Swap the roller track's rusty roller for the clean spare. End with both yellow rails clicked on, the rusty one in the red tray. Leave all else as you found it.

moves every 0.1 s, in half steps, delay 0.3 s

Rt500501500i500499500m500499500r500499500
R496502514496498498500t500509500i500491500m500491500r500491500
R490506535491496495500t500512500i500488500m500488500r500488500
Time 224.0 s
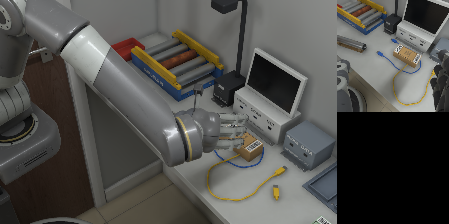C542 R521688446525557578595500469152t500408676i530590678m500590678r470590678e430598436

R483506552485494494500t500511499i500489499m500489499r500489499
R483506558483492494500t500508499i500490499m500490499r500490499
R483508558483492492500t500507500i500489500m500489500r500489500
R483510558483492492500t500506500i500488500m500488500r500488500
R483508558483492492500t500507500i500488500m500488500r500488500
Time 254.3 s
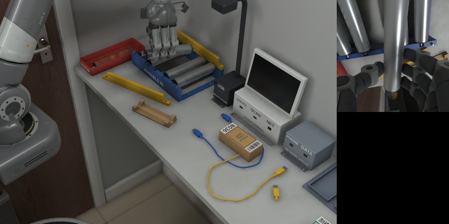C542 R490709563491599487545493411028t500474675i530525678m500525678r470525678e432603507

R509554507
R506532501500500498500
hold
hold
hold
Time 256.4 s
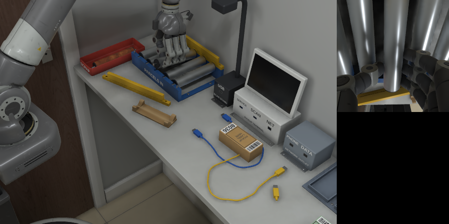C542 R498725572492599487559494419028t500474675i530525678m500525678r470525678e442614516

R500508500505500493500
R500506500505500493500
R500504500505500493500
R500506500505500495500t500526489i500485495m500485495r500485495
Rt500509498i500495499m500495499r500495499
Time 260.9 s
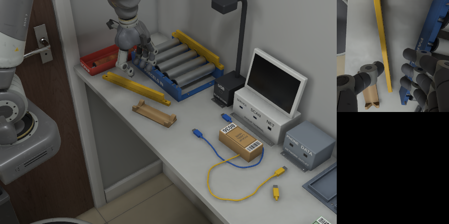C542 R471720552506600507564491576031t500472676i530526678m500526678r470526678e420590484

R500500500
R500502500
R498520500
R498540498t500503500i500498500m500498500r500498500
R500548498t500506498i500497499m500497499r500497499
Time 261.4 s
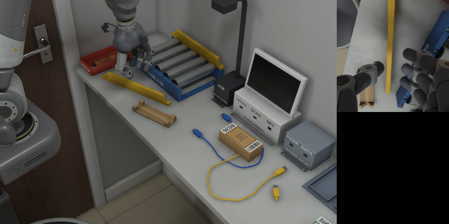C542 R470720551505600507556491582031t500472676i530526678m500526678r470526678e420590483

R500546498502500500500t500503500i500498500m500497500r500497500
R498542498t500506498i500497499m500497499r500497499
R498538500t500516495i500492498m500492498r500492498
R500524500t500501500i500499500m500499500r500499500
Rt500510497i500495499m500494499r500494499
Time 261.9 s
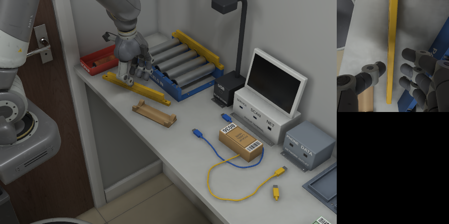C542 R469730551505600508556491582025t500475675i530524678m500524678r470524678e425592486

Rt500493502i500502501m500502501r500502501
R500498500t500498502i500499501m500499501r500499501
Rt500499502i500498501m500497501r500498501
Ri500497501r500496501
Rt500503501i500496500m500495500r500495500
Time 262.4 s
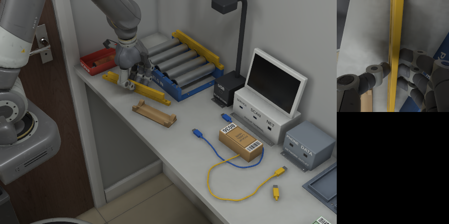C542 R469735550505600508556491582011t500484673i530519677m500518677r470518677e428594488

Rt500504501i500495500m500495500r500495500
Rt500499500i500495500m500495500r500494500
Ri500495500m500500499r500499500
Rt500512495i500495498m500494497r500494497
Rt500526488i500490495m500488495r500489495
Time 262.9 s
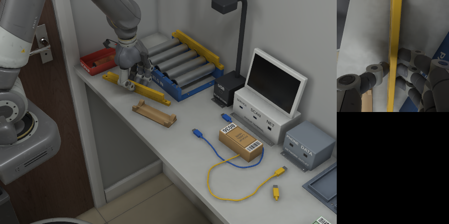C542 R469735550505600508556490582009t500482676i530516678m500515678r470515678e428594488

Rt500537480i500484492m500482493r500483492
Rt500534480
Rt500533481i500483492m500482492r500482492
hold
hold
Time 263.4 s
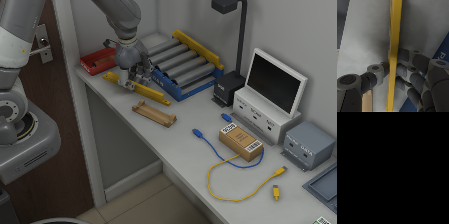C542 R469735550505600508556491582006t500484675i530514678m500513678r470513678e428594488

R500468500
R500434500
R505414505500504500500
R515414512500508500500
R537438529500520502500
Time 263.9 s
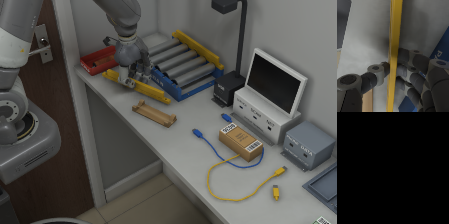C542 R469730550505600508556490582005t500485675i530514678m500513678r470513678e427593487

R555466545500532502500
R566488553498536500500e552526533
R562498550500534500500
R542516535502524500500
R522530517500514498500
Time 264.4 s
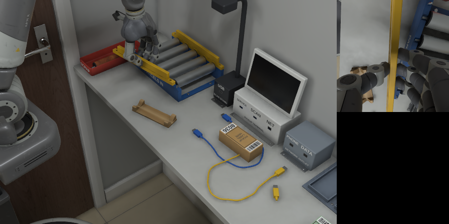C542 R481714559506600506573491568005t500485675i530514678m500513678r470513678e426593488

R507524507
hold
hold
hold
R498502498502500498500
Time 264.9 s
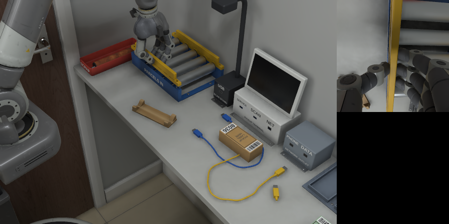C542 R487718565507600505581491558005t500485675i530514678m500513678r470513678e432597493

R498504498502498496500
R498504498
R500508500
R500510500
R500508500
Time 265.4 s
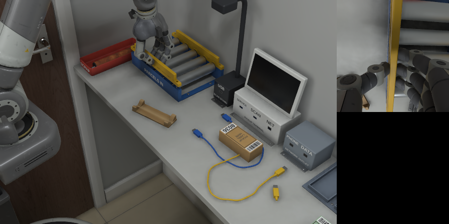C542 R486719564509599507580489559005t500485675i530514678m500513678r470513678e431596492

R500504500
hold
hold
hold
R498508500
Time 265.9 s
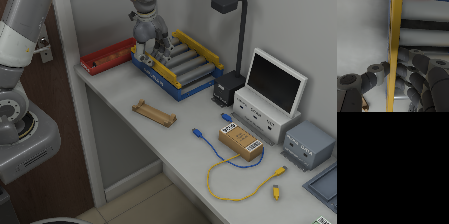C542 R487721564509599507580489559005t500485675i530514678m500513678r470513678e432597493

R498516500
R500518500
R500522500t500532482i500482492
R500530500
R500534500
R500524500
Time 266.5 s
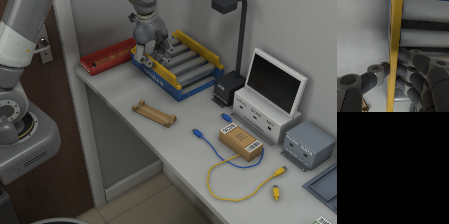C542 R486722564509599507580488559005t500485675i530514677m500513677r470513678e433597493

R500514500
R500508500
R500504500
R500502500
hold
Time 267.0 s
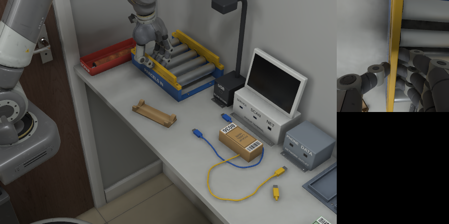C542 R486723564510599507580488559005t500485675i530514677m500514677r470513678e433597493

hold
R500500500
R500496500
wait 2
R500498500
R500500500t500525487i500487494m500486494r500486494
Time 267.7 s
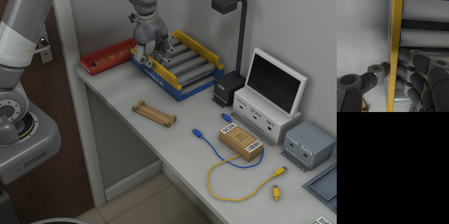C542 R486722564509599507580489559005t500485675i530514677m500514677r470513678e433597493

R500502500t500509496i500495498m500495498r500495498
Rt500499500i500501500m500501500r500501500
Rt500498500i500502500m500502500r500502500
Rt500497500i500503500m500503500r500503500
Rt500496500i500504500m500504500r500504500
Rt500491500i500508500m500508500r500509500
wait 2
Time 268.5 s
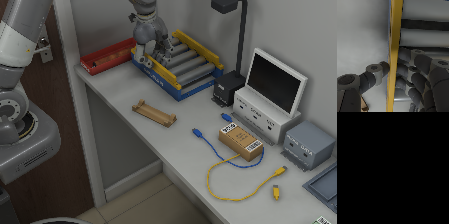C542 R486723564509599507580489559012t500482675i530517678m500517678r470516678e433597493

Rr500502500
R500496500
R500478500
R500456500502502498500i500501500m500501500r500501500
R497442496506506497500
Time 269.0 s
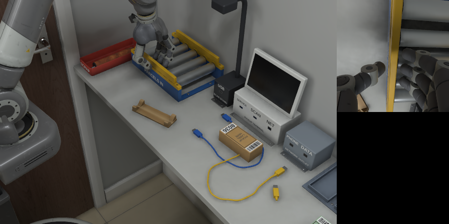C542 R486723564509599507580489559027t500474675i530524678m500524678r470524678e433597494

R493436493513512496500t500495500i500505500m500505500r500505500
R489440491521522491500t500490501i500509500m500509500r500509500
R484446486528530487500t500495501i500504500m500505500r500504500
R482452486530532486500t500489500i500510500m500510500r500510500
R484458486532532486500t500496500i500504500m500504500r500504500
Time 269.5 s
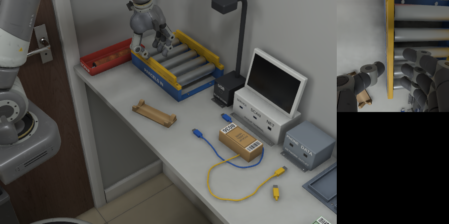C542 R486709564513598514583482552032t500471675i530527678m500527678r470527678e425593488

R485466488530528488500t500488500i500511500m500511500r500511500
R487472490523524491500t500489500i500510500m500510500r500510500
R493484495513514496500
R498496498504504499500
hold
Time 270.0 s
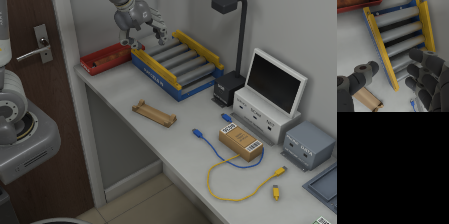C542 R481696560534588535590459515060t500458676i530541678m500541678r470541678e399584475

hold
hold
hold
hold
hold
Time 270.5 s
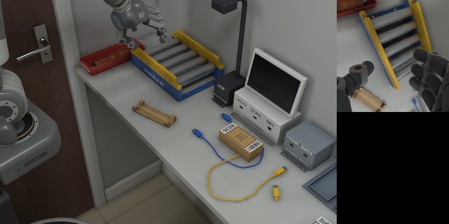C542 R481696560535587536590458513069t500453676i530545678m500545678r470545678e398584475

hold
hold
hold
hold
hold
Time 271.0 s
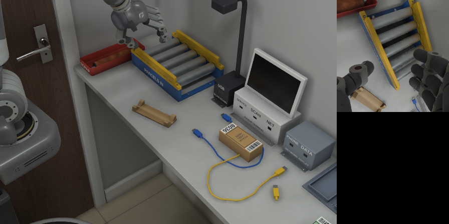C542 R481696560535587536590458513069t500452676i530545678m500545678r470545678e398584475

done
